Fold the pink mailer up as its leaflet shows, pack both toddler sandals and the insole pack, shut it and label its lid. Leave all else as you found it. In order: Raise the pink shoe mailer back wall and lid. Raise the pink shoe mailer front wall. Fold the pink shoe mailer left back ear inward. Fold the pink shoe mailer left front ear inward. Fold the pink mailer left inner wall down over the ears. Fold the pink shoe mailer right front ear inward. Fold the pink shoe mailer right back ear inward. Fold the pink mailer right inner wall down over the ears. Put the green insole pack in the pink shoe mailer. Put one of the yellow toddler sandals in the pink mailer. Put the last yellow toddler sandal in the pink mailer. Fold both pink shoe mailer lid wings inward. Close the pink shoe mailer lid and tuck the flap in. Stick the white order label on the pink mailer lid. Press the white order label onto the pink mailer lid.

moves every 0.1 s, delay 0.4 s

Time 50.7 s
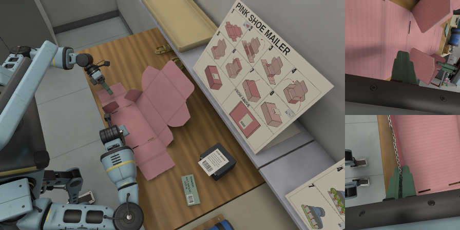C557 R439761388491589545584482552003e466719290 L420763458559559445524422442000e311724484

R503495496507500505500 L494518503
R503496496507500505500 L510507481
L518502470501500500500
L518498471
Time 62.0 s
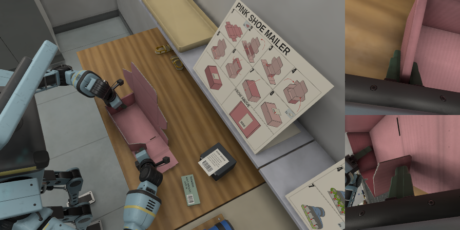C557 R465769377472555579539582457000e455731260 L439771441534591522555500416009e360744470

R470500508
R480501503
R496500500
R520499497500500499500
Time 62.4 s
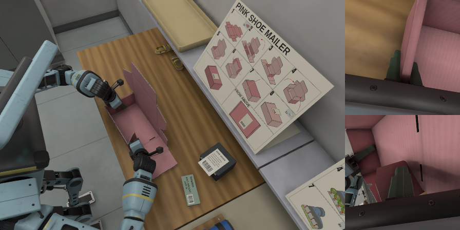C557 R455769388471556578538581456000e458732269 L439771441534591522554500416009e359744471

R539497494499501497500e503493499
R545497488499501497500 Le500497502
R543498483499501498500
R539500476
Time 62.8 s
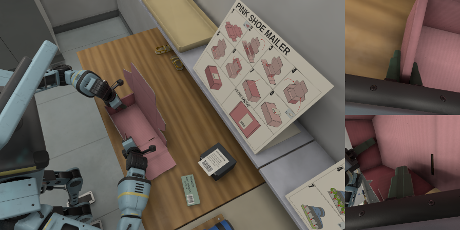C557 R453769388472556578539581456000e458732269 L438771441534592521553500415009e359744471

R537500472 L500501500
R540500474
R543500481
R544501493
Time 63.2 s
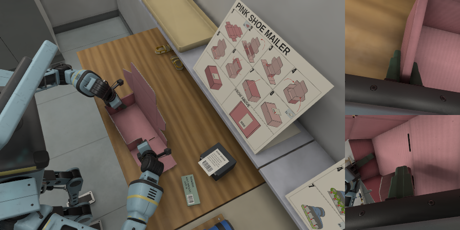C557 R470768382475557578541579455000e458730268 L438771441534591521554500416009e359744471

R543501504e510497528
R539501517
R532502529499501498500
R515506538496504491500
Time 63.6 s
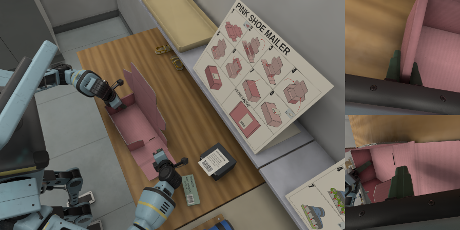C557 R488768372474557578541579455000e458730266 L438771441534592521554500416009e359744471

R500508540493507485500
R495505526495505489500
hold
R501501500500501499500
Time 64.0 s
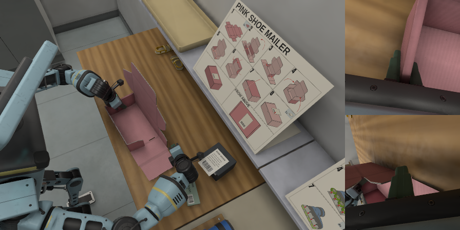C557 R503769381476559578542578454000e462729282 L438771441534592521554500416009e360744471

R500500500
hold
R498500499
R487498490501499501500
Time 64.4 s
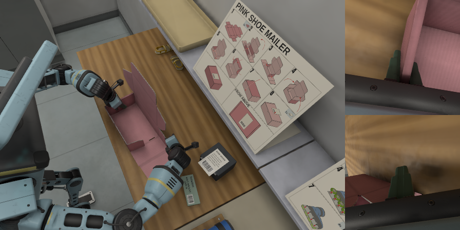C557 R502771390489565575549569447000e463728287 L438771441534592521554500416009e359744471

R475497482501499503500e497498469
R469496481502499504500e495498467
R465496487503498505500e494501472
R463498496503497505500e494504482
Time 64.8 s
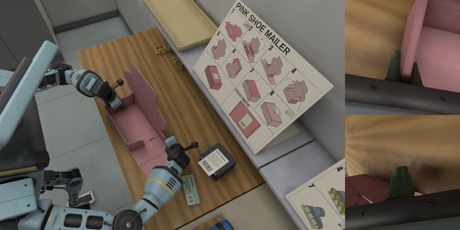C557 R500771389488565575549570448000e463728284 L438771441534592521554500416009e360744471

R463498506503497506500e496505492
R467498516503497506500e499505504
R473499525503498505500
R483500532503499503500
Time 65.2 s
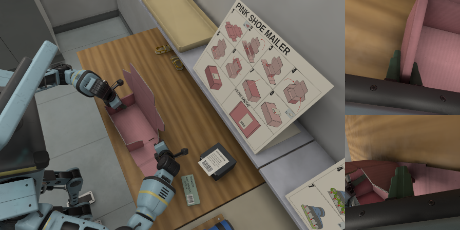C557 R487769383483562577546574450000e461728274 L438771440534592521553500415009e359744471

R493501535503499502500
R503502536
R511502532
R509501520501500500500
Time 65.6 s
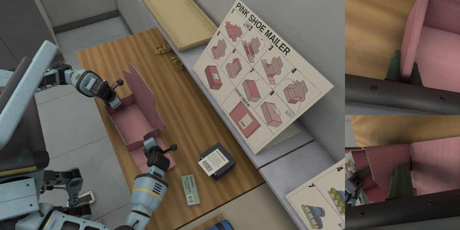C557 R474769391476557579541579455000e460730274 L438771441534592521553500415009e359744471

R503500502
R495498477497501499500
R490495457495500498500e502484458
R501491450496500499500e499484455
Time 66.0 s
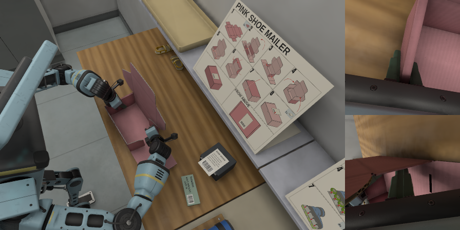C557 R476769405475555580540581457000e461733289 L438771441533592522555500416009e359744471

R517490450e495491460
R522493450e493494463
R521496449e491494465
R519497448e489493466
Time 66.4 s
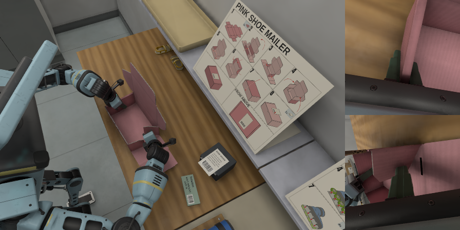C557 R474768393476558578542578454000e461730281 L439771441534592522554500416009e360744471

R518499447
R519502448500500499500 L500501501498500498500
R519506450501500498500 L500501501495500496500
R517516457501501498500 L500500501494500495500
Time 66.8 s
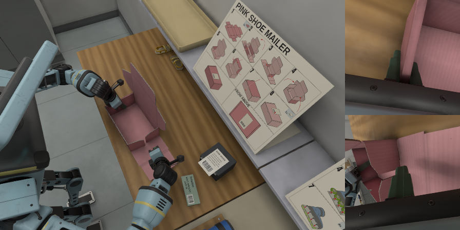C557 R483765371476559577541578453000e458727264 L438771441534592521554500416009e360744471

R512525469501501499500 L499500502494500495500
R500519494e497504498 L499500502494500495500
R488507518e502501504 L500500501494500495500
R482501529 L500500501
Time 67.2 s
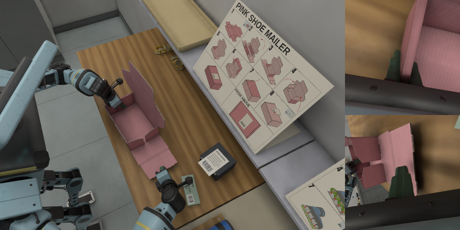C557 R491766349477558578543578454000e452725251 L438771441537592517554494416009e357744472

R482498528
R487486521 L501500500503500501500
R491472514 L501500499505501503500
R493466512 L501501499506500503500
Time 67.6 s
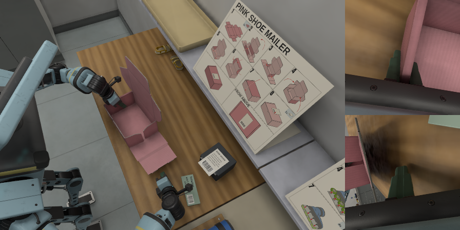C557 R489773349478558579543578454000e451727249 L438771441542590509553483417009e352745474

R492467513500500500506 L500501499507500504500
R490469515499500499500e507485504 L501501499507500504500
R489470517497500499507 L501501499507500504500
R488472519495500498500 L500501500505500502500
